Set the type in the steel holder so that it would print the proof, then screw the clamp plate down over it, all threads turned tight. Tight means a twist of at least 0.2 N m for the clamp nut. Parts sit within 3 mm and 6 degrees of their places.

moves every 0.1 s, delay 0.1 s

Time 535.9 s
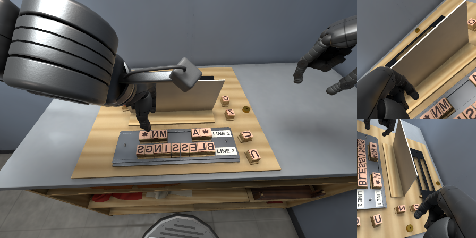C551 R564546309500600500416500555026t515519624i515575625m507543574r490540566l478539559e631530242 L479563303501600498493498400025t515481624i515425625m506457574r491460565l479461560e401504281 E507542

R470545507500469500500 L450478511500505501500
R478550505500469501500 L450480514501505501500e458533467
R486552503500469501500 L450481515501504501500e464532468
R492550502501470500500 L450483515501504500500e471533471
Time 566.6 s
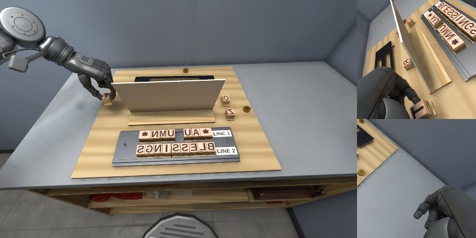C551 R608541297500600500494500600025t515519624i515575625m506543574r490540566l478539560e637541218 L438578335500600501401500490010t515471624i515437625m506455563r490458556l478458551e375541273 E507542

L494515489499504500500
L499512496
hold
hold
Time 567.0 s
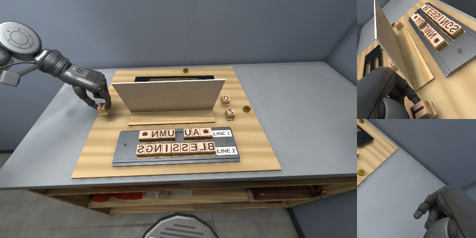C551 R608541297500600500494500600025t515519624i515575625m506543574r490540566l478539560e637541218 L435584331500600500400500495010t515471624i515437625m506455563r490458556l478458551e371543267 E507542

hold
L501506500
L501514500
L501519500
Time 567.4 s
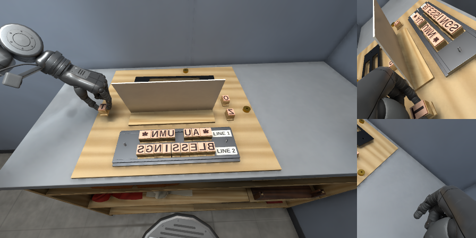C551 R608541297500600500494500600025t515519624i515575625m506543574r490540566l478539560e637541219 L435585331500600500400500495010t515471624i515437625m506455563r490458556l478458551e372543268 E507542

L500518500
L500514500
L500509499
L500504499
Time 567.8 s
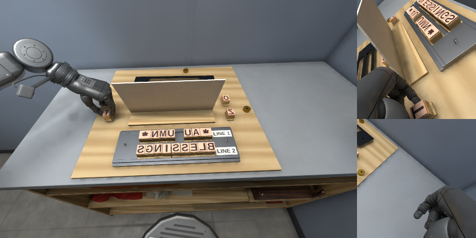C551 R608541297500600500494500600025t515519624i515575625m506543574r490540566l478539560e637541218 L436592331500600500400500495010t515471624i515437625m506455563r490458556l478458551e371545268 E507542

L500502500t500492498i501507498r500499500
Lt500497499i500502499
Lt500501500i500499500r500501500
Lt500502500i500499500r500501500
Lt500502500i500499500
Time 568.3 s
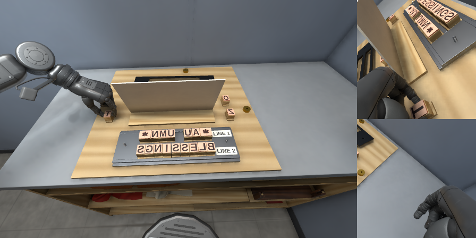C551 R608541297500600500494500600025t515519624i515575625m506543574r490540566l478539560e637541219 L436593331500600500400500495012t515472624i515435625m506455563r490458556l478458551e371546268 E507542

Lt500502500i500498500
Lt500505500i500495500m500500502r500500501l500501501
Lt500504500i500495500m500501506r500502503
Li500496500r500501506l501502505
Lm500500506l501501503
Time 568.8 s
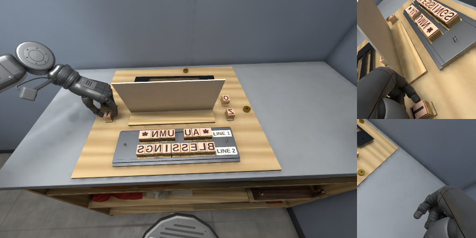C551 R608541297500600500494500600025t515519624i515575625m506543574r490540566l478539560e637541219 L436593331500600500400500495019t515477624i515431625m506456565r490459557l478459552e371546268 E507542

Lm500500506r500500503l501501505
Li500499500r500500502l500501504
Lr500500502l500501504
Lr500500502l500500502
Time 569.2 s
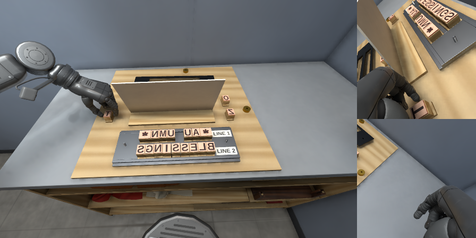C551 R608541297500600500494500600025t515519624i515575625m506543574r490540566l478539560e637541219 L436593331500600500400500495020t515478624i515429625m507457573r490460563l479461557e371546268 E507542

Lr500500502
Lr500500502
L499494499m500500501
L499484499
L495475499500496500500t500503500i500497500
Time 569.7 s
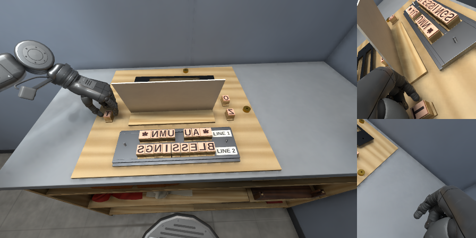C551 R608541297500600500494500600025t515519624i515575625m506543574r490540566l478539560e637541218 L436592331500600500400500495021t515478624i515428625m507457574r490460566l478461559e371546268 E507542

L486470500500488500500
L473469499500479500500
L461468498500470500500
L458465496500465500500
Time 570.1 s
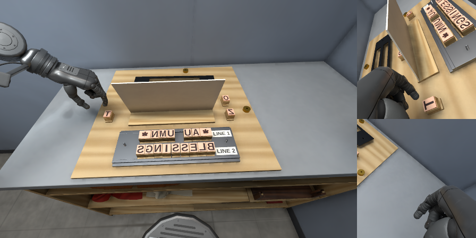C551 R608541297500600500494500600025t515519624i515575625m506543574r490540566l478539560e637541218 L428580331500600500403500474025t515480624i515425625m507457574r490460566l478461559e369544263 E507542

L465459494500463500500
L487459493500462500500
L519468492500463500500
L542487494500463501500e505489510
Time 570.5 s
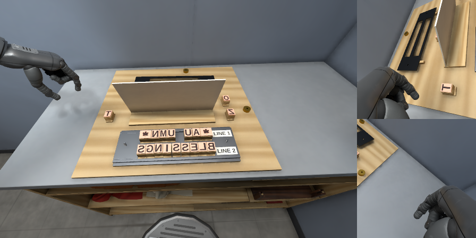C551 R608541297500600500494500600025t515519624i515575625m506543574r490540566l478539560e637541219 L418565329500600500430500429025t515481624i515425625m507457574r490460566l478461559e365546251 E507542

L550509498499462501500e507485520
L538528502500463499500e509488521
L519541505500465499500
L503542506500469499500
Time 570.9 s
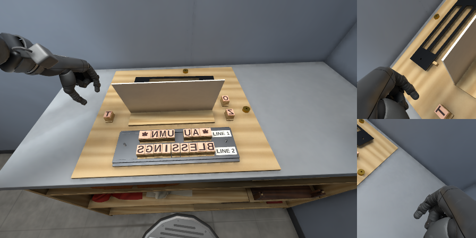C551 R608541297500600500494500600025t515519624i515575625m506543574r490540566l478539560e636541219 L434570328499600500475500403025t515481624i515425625m507457574r490460566l478461559e367541257 E507542

L494533505500476499500
L493520503501485499500
L496508501501493500500
hold
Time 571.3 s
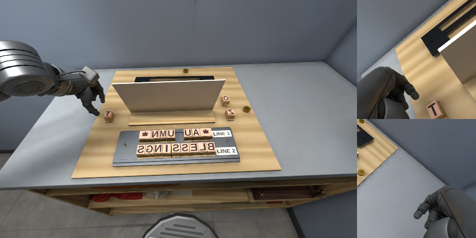C551 R608541297500600500494500600025t515519624i515575625m506543574r490540566l478539560e637541219 L433583330500600500505500400025t515481624i515425625m507457574r490460566l478461559e368543261 E507542

L500499499
hold
L500500500
L503507501
L505515502
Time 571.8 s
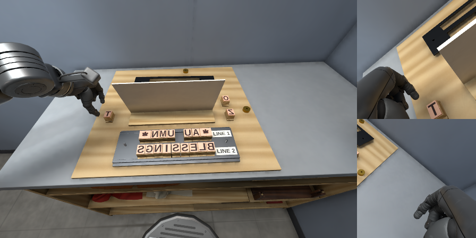C551 R608541297500600500494500600025t515519624i515575625m506543574r490540566l478539560e637541219 L433583330500600500505500400025t515481624i515425625m507457574r490460566l478461559e369543261 E507542

L505520502
L504519502
L503515501
L501511500t500497500i500502500
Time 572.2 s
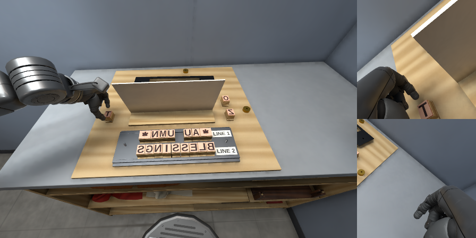C551 R608541297500600500494500600025t515519624i515575625m506543574r490540566l478539560e637541219 L435590331500600500505500400025t515481624i515425625m507457574r490460566l478461559e369544263 E507542

L500507500t500498500i500501500
L499504500t500494500i500505500m500500498r500500499l501500499
Lt500499500i500503500m499500500r501500500l501500500
Lt500497500i500503500m499500500r500500499
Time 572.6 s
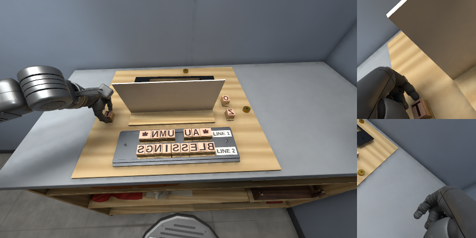C551 R608541297500600500494500600025t515519624i515575625m506543574r490540566l478539560e637541219 L436594331500600500505500400021t515478624i515427625m507457574r490460566l479461559e369545264 E507542

Lt500500501i500501500m500500501r500500501
Lt500497500i500504500
Lt500496500
Li500504500
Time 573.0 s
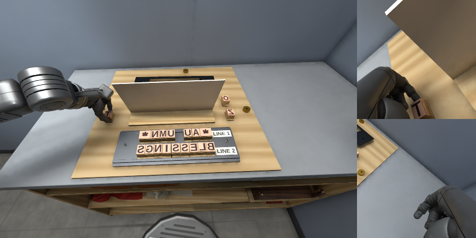C551 R608541297500600500494500600025t515519624i515575625m506543574r490540566l478539560e637541219 L436594331500600500505500400016t515475624i515431625m506457574r490460566l479461559e369545264 E507542

Lt500499500i500501500
Lt500495499i500505499m500500499r500500498l500500499
Lt501490498i501509498m500500497r500500497l500500497
Lt501489497i501510497r500500497
Lt501489497i502512497m500500497r500500497l501500497
Lm500500497r500500497
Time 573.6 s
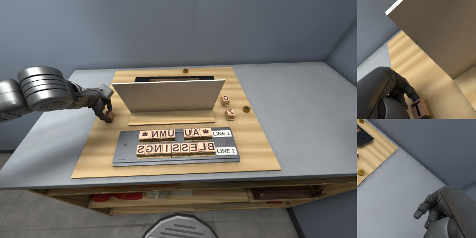C551 R608541297500600500494500600025t515519624i515575625m506543574r490540566l478539560e637541219 L436594331500600500505500400013t515473624i515432625m506457571r490460563l479461557e369545264 E507542

Lm500500497r500500497l501499498
L500498500m500500497r500500497l500500498
L500495500
L500487500m500500497r500499497l500500498
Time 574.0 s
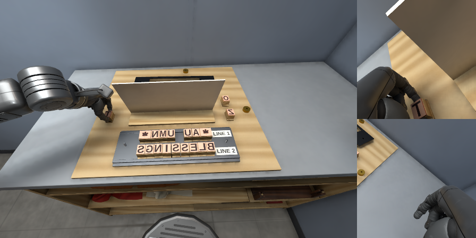C551 R608541297500600500494500600025t515519624i515575625m506543574r490540566l478539560e637541219 L436593331500600500505500400013t515473624i516433625m506457568r490460560l479460554e369545264 E507542

L499478499
L499469496m500500497l500499498
L500463492499500502500e502487499
L502461483499500503500m500499498r499499499l500499499e501486499
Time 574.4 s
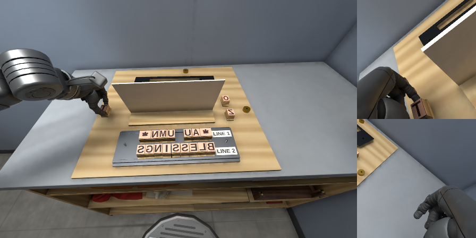C551 R608541298500600500494500600025t515519624i515575625m506543574r490540566l478539560e637541219 L436582330499600500505500400013t515473624i516433625m506457564r491459557l479460552e370542263 E507542

L504463474500500504500e500486497
L508467468500500504500
L513468466500500504500m500499500r500498499l500499500
L520471466499500504500
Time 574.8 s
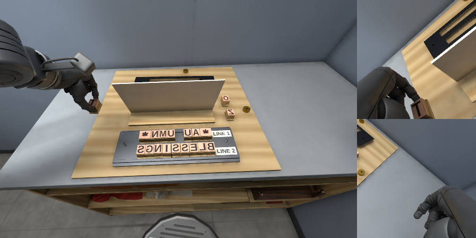C551 R608541297500600500494500600025t515519624i515575625m506543574r490540566l478539560e637541219 L438569320495600500505501400014t515473624i516433625m506456563r490458557l478459551e370537263 E507542

L526474469499500504500
L533480473499500504500
L540486477499500504500e533459528
L544494483499500504500
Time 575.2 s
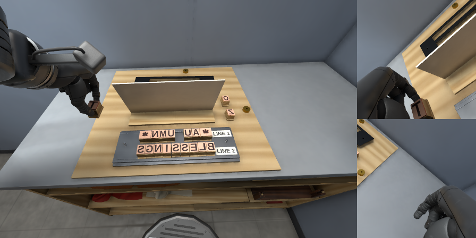C551 R608541297500600500494500600025t515519624i515575625m506543574r490540566l478539560e637541219 L449559308489599500505501400014t515473624i516433625m506455563r490457556l478458551e377526270 E507542

L546501488499500504500
L547508494499500503500
L546512498500500503500
L545517501500501504500e557477524
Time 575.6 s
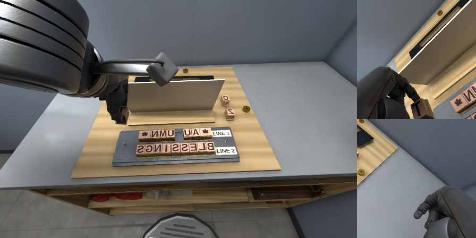C551 R608541297500600500494500600025t515519624i515575625m506543574r490540566l478539560e636541219 L468560303483599499505500400014t515473624i516433625m506455563r490457556l478458551e395511284 E507542

L543520503500500504500e557477517
L541522506500500503500e555487516
L539524507500500503500e553498519
L537526508500500503500e551506519
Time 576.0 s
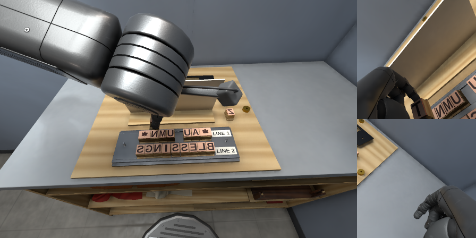C551 R608541297500600500494500600025t515519624i515575625m506543574r490540566l478539560e636541219 L486569305477597499505500400014t515473624i516433625m506455563r490457556l478458551e419503293 E507542

L534527509500500503500e548510516
L524526507500501502500e535512512
L514522504500500501500
L504512501
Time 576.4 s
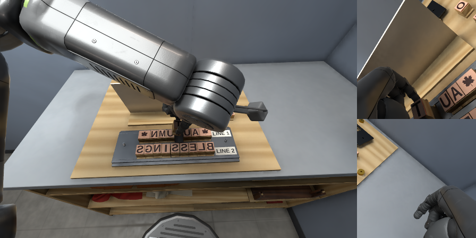C551 R608541297500600500494500600025t515519624i515575625m506543574r490540566l478539560e636541219 L499581309472596498505500400014t515473624i516433625m506455563r490457556l478458551e439508300 E507542

hold
hold
hold
hold
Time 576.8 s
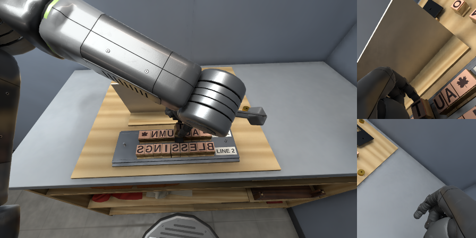C551 R608541297500600500494500600025t515519624i515575625m506543574r490540566l478539560e636541219 L499582309473596498505500400014t515473624i516433625m506455563r490457556l478458551e440509301 E507542

L499501499
L499503499501499500500
L499505499
L499504499
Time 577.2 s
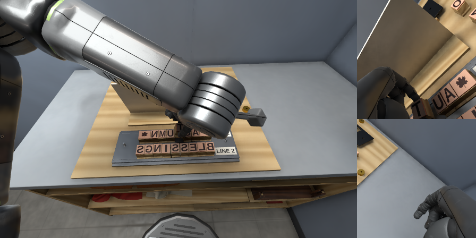C551 R608541297500600500494500600025t515519624i515575625m506543574r490540566l478539560e636541219 L499583309473596499506501400014t515473624i516433625m506455563r490457556l478458551e441509301 E507542

L500503499
L501501500
L502500500
L502500500
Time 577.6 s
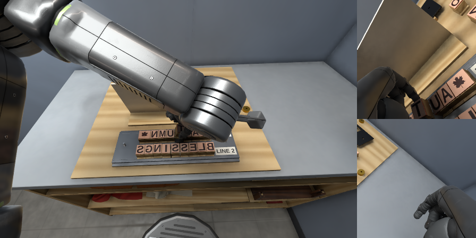C551 R608541297500600500494500600025t515519624i515575625m506543574r490540566l478539560e636541219 L500585309473596499506501400014t515473624i516433625m506455563r490457556l478458551e442510302 E507542

L501500499499500498500
L499500500498500496500
L496501501496499493500
L494503501494499490500
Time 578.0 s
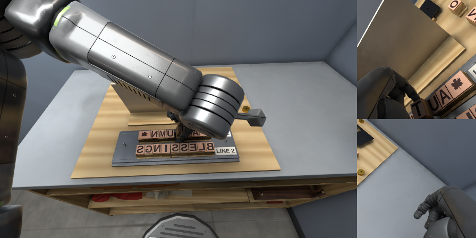C551 R608541297500600500494500600025t515519624i515575625m506543574r490540566l478539560e636541219 L500585309476597497506498400014t515473624i516433625m506455563r490457556l478458551e441510302 E507542

L493505502493499487500
L492506502492499485500
L493507502493499487500
L494507501495499491500
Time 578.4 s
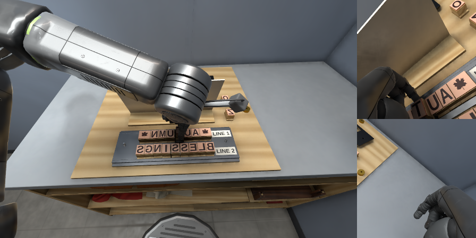C551 R608541297500600500494500600025t515519624i515575625m506543574r490540566l478539560e636541219 L498588310496599486506486401014t515473624i516433625m506455563r490457556l478458551e425518303 E507542

L497505500498500495500
L499503500t502489498i501511498
L499501501
L499500503
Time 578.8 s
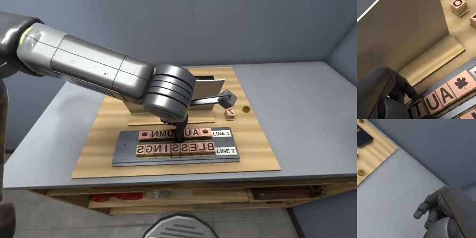C551 R608541297500600500494500600025t515519624i515575625m506543574r490540566l478539560e636541219 L498590310501599484506484401014t516473624i516433625m506455563r490457556l478458551e422520303 E507542

L498499503
hold
L499500500503500500500
L499501498505500500500e505494499
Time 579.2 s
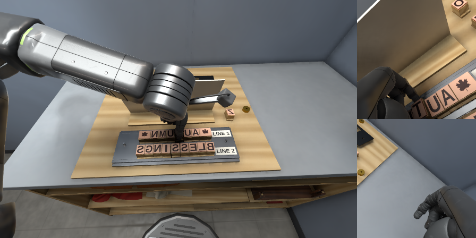C551 R608541297500600500494500600025t515519624i515575625m506543574r490540566l478539560e636541219 L498590311501599485506485401014t516473625i516433625m506455563r490457556l478458551e422520304 E507542

L499501497506500500500
L499501497506500500500t501491498i501507498
L499501496506500500500t500497499i500502499
L500500496506500500500t500501500i500499500
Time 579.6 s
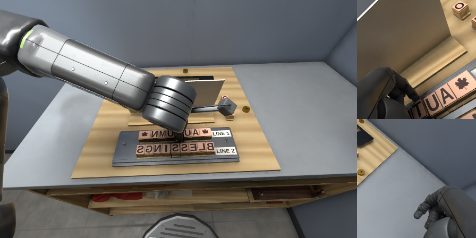C551 R608541298500600500494500600025t515519624i515575625m506543574r490540566l478539560e636541219 L498591310500600492506492400015t516474625i516433625m506455563r490457556l478458551e424519303 E507542

Lt500502500i500499500
L499499500t500502500i500499500
Lt500502500i500498500
Lt500505500i500495500m500501502r500501501l500501501
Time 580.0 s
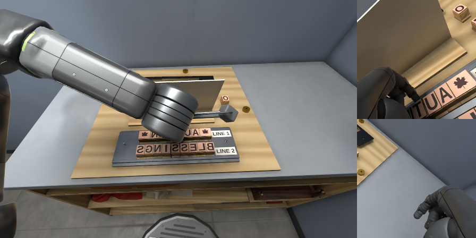C551 R608541297500600500494500600025t515519624i515575625m506543574r490540566l478539560e636541219 L498591310500600497506497400018t516476625i516431625m506455563r490457556l478458551e425518303 E507542

Li500496500m500501505r500500503l500500503
Lt500503500m500502507r500501504l500501504
Lm500501507r500503505l501503504
R499497499 L499498499m500500506r500502505l501502504
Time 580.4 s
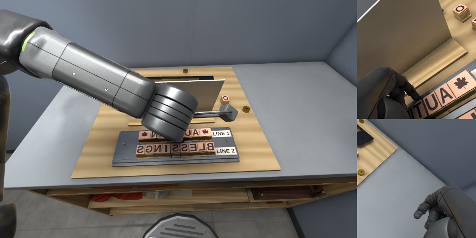C551 R608541297500600500494500600025t515519624i515575625m506543574r490540566l478539560e636541219 L498591310500600496506496400023t516480625i515427625m506457569r490458560l478459555e425518303 E507542

R499492498e500497500 L499493499501500500500r500501505l501501504e499504502
R499485497501500499500e500491500 L499486499e497505503
R498479498e500485500 L498480498t500499500r500500502e495503501
R498476498e500481501 L498476498l500500501e496498500
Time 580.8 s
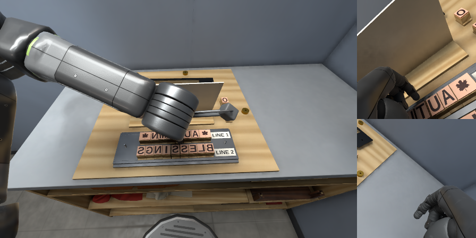C550 R608540299500600501494499600025t515519624i515575625m506543574r490540566l478539560e636541221 L498590312500600497506497400024t515480625i516427625m506456574r490460565l479461559e424523306 E507542

R498475498e499480501 L499475499e497495499
R499478499e500481500 L500478500e498492498
R499480500e499481499 L499481500e498492497
R499483500e500482498 L499483500e499491498
